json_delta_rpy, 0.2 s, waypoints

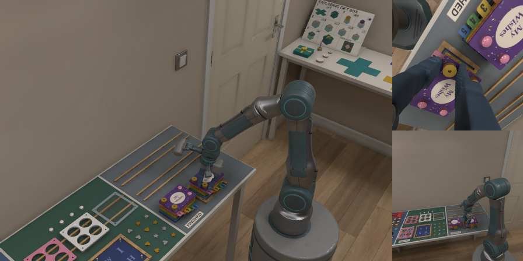R 416 -17 883, 15 0 -99, 99 2 15, 30. Base. Camera 90 1227 2148, 22 -76 -61, -95 -31 4

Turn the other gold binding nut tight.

{"arm": {"position": {"x": -1.4, "y": 6.8, "z": -0.1}, "rotation": {"roll": 0.0, "pitch": 0.1, "yaw": 28.0}}, "base": {"forward": 0.1, "left": -1.2, "turn_left": 0.0}}
